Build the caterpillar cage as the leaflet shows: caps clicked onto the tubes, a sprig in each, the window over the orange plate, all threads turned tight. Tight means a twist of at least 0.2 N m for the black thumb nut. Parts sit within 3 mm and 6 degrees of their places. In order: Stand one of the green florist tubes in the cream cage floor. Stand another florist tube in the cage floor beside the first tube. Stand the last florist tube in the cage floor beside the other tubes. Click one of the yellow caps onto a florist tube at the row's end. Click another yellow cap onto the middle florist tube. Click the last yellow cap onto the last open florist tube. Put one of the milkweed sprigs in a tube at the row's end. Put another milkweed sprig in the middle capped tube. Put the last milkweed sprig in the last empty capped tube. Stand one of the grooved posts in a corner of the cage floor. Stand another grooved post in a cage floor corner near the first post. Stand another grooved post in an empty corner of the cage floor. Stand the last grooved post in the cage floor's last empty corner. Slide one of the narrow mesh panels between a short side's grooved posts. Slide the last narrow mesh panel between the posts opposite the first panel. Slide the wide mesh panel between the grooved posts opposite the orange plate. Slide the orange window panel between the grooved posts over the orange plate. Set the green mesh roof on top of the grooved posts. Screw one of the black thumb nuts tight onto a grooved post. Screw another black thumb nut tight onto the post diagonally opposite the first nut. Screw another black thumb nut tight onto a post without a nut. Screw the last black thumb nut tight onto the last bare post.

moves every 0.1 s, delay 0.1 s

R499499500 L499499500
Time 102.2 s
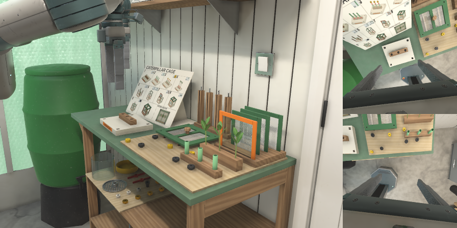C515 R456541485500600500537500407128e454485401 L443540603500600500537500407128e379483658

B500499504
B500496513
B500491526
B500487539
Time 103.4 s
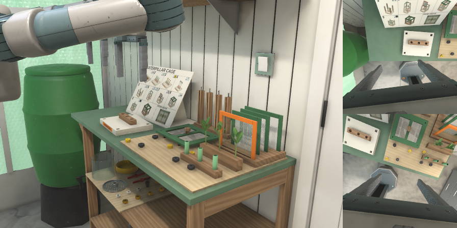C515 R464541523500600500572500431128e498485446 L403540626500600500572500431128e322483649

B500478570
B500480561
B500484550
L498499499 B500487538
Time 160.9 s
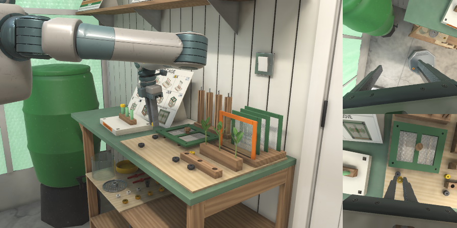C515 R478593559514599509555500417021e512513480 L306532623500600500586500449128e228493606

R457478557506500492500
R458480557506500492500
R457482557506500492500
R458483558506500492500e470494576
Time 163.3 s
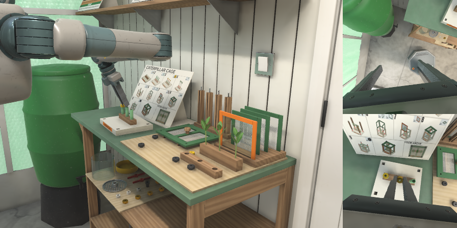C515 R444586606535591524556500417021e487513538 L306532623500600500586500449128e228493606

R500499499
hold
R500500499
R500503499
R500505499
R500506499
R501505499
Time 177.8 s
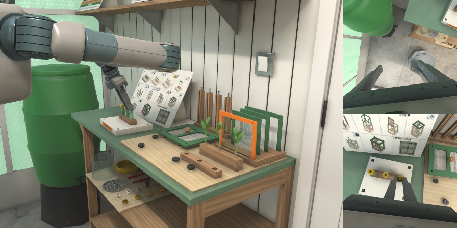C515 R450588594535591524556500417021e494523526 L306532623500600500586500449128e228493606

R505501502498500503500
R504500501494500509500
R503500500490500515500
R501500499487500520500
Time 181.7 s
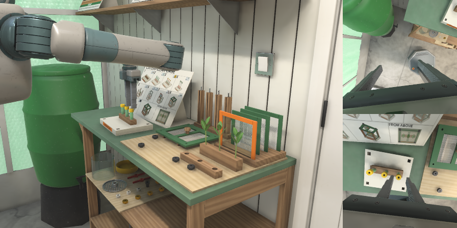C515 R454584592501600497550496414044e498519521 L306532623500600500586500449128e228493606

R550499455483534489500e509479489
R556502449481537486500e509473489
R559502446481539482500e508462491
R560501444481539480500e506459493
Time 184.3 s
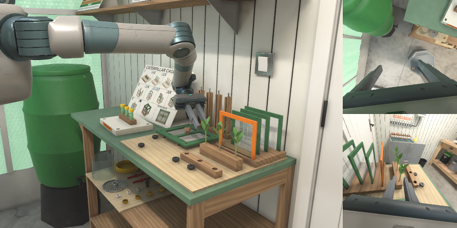C515 R530588523529547417406500467026e505507509 L306532623500600500586500449128e228493606

R507512478
R506511479
R505509482
R503505488
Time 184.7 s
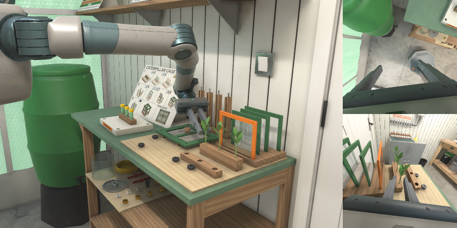C515 R532592517529547417406500467026e507508504 L306532623500600500586500449128e228493606

hold
hold
R500500498500501500474
hold
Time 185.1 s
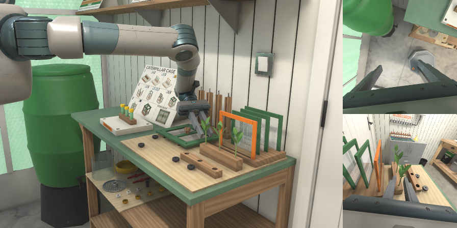C515 R532593515529547417406500467021e507509503 L306532623500600500586500449128e228493606

hold
hold
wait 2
R500492499
R500485499
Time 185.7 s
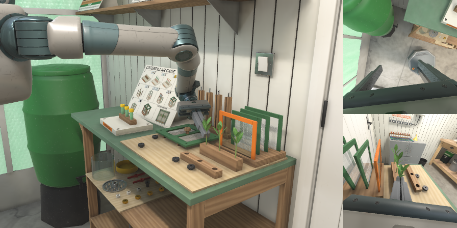C515 R532593514528547416405500468002e507509503 L306532623500600500586500449128e228493606

R500478499e501485499
R499476499
R499475499
R499475500
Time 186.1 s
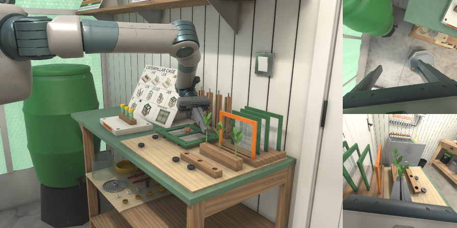C515 R533587515528547416405500468002e508504502 L306532623500600500586500449128e228493606

R497473502501499500500
R493471507503497501500
R483475518506493504500
R474480529509489506500
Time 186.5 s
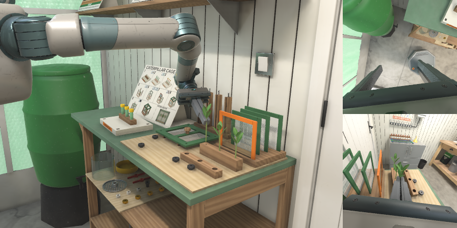C515 R531578516530549418406500466002e508498499 L306532623500600500586500449128e228493606

R464488540511484507500
R457494549513480508500e494484514
R453496554513478507500e491485522
R450496557511477507500e488486529
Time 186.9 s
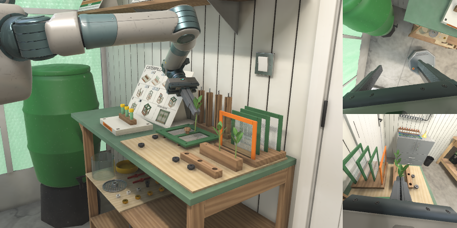C515 R520574529540561431414498449002e507492502 L306532623500600500586500449128e228493606

R450495557509476506500e485489535
R450493557507476505500e482487539
R451492556506476503500e475479546
R451491556505476502500e471477548
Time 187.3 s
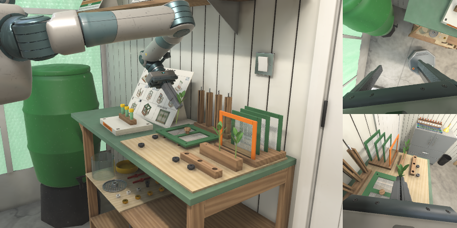C515 R504573548552569450431499428002e501487514 L306532623500600500586500449128e228493606

R451491556504476500500e468481550
R450491556503476499500e467487548
R450491556502476498500
R450492556502475497500
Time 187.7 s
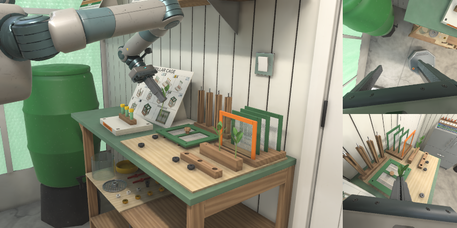C515 R488570566563571468452503412002e491482530 L306532623500600500586500449128e228493606

R450492556501475496500
R450492556501475495500
R450492556501476493500
R449492556500476492500
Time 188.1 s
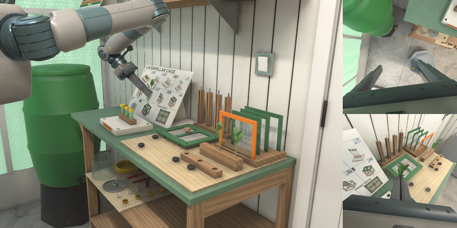C515 R472568585572568487478505402002e477481545 L306532623500600500586500449128e228493606

R449492555500476491500
R449492555499477490500
R450492552499478489500
R453493547498480489500
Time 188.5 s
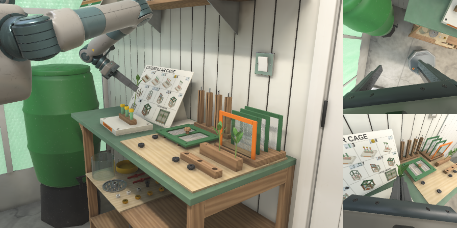C515 R455565603580560507505505400002e459481558 L306532623500600500586500449128e228493606

R460496539498483490500
R468500530498487492500
R478507521499491495500
R486513513500494497500
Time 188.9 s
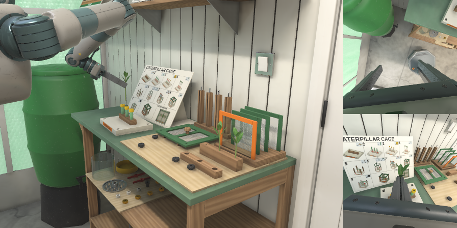C515 R442564616583551520523501403002e445482566 L306532623500600500586500449128e228493606

R493512506500496498500
hold
hold
hold
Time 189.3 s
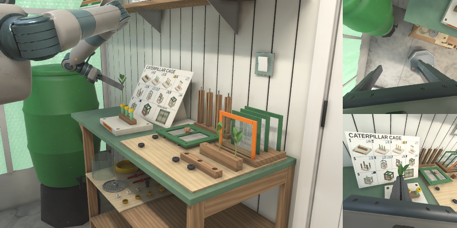C515 R439568619584549523527500404002e442485567 L306532623500600500586500449128e228493606

hold
R500500499
R500501499
R500503499
R500505499
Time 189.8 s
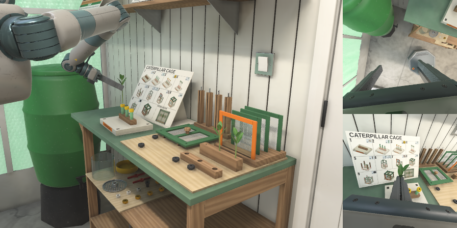C515 R439568619584549523527500404002e442485567 L306532623500600500586500449128e228493606

R500506498
R500507498
R500507498
R500505499
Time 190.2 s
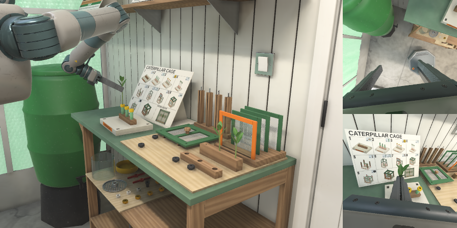C515 R439571619584549523527500404002e442487568 L306532623500600500586500449128e228493606

R500503499
hold
hold
hold
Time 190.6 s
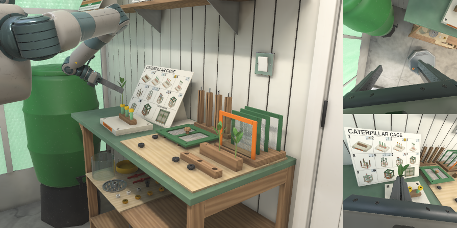C515 R439572619584549523527500404002e442488568 L306532623500600500586500449128e228493606

R501508498
R501516498
R501525498
R500527499
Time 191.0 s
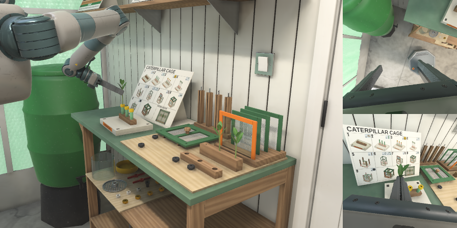C515 R439576619584549523527500404002e441491569 L306532623500600500586500449128e228493606

R500527499
R500525498
R500517498
hold
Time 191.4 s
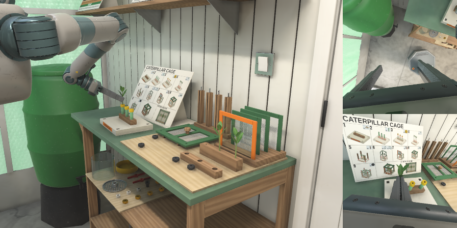C515 R439584619584549523527500404002e440497570 L306532623500600500586500449128e228493606

hold
hold
hold
R501499499500500500518
hold
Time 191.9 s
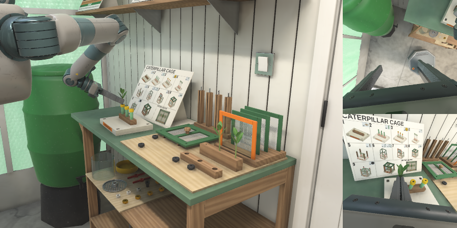C515 R439585619584549523527500404009e440498570 L306532623500600500586500449128e228493606

hold
R500499498
hold
hold
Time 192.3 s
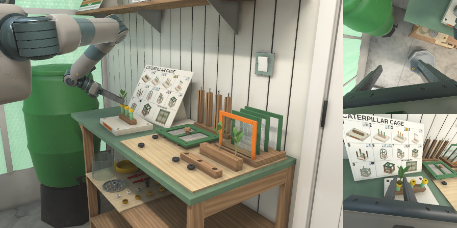C515 R439585619584549523527500404020e440498570 L306532623500600500586500449128e228493606

hold
R491493496
R481488493
R473483490
R472482487500501501500
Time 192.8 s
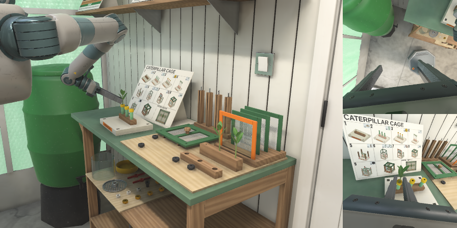C515 R435583618584550524527500404020e438496570 L306532623500600500586500449128e228493606

R479485481500503502500
R489489473500505504506
R505495461500509506500e512488495
R520499451500512507500e523480490
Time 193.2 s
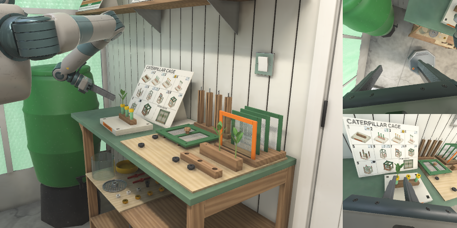C515 R429579610583553520523501403026e438493570 L306532623500600500586500449128e228493606

R534502445500515508500e535483485
R543503442500517509500e547489479
R550503443500519509500
R554502445499520508500
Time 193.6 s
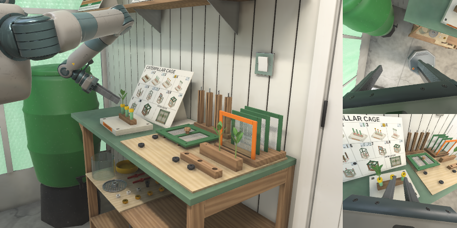C515 R441580593580560506506502400026e451488564 L306532623500600500586500449128e228493606

R556501448499520507500
R557500449499520505500
R557500450499519504500
R557500450499519504500
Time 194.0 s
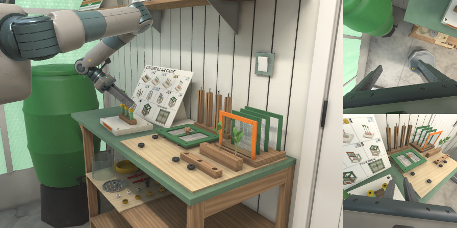C515 R460580577575565489484501401026e471487552 L306532623500600500586500449128e228493606

R557500450499519503500
R557500450499520502500e545498454
R557500450498520501500e540496454
R556500450497519501500
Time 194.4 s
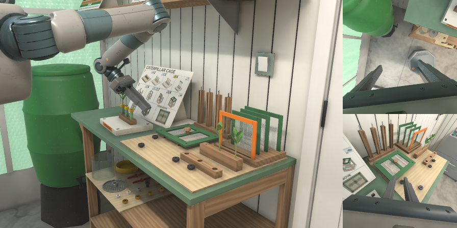C515 R478580562569567473464499407026e486486537 L306532623500600500586500449128e228493606

R556501450497519500500
R555501450497519499500e534507451
R556501449496519497500e530511454
R556501449496519496500
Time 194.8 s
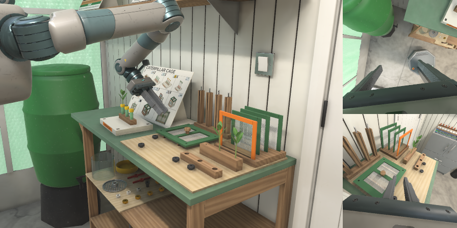C515 R496581546561566456445496417026e498487521 L306532623500600500586500449128e228493606

R556501449495518494500
R556501450494518493500
R555502450494517492500
R555503450493516491500
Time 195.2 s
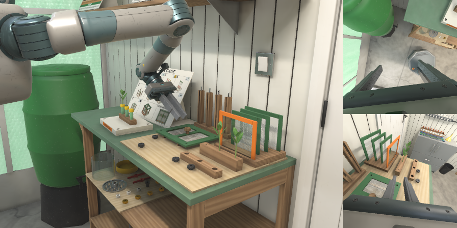C515 R515581530555559440428496430026e504490508 L306532623500600500586500449128e228493606

R552506451494514491500
R548508453494512492500e508512481
R540510458496508493500
R531510465497505495500
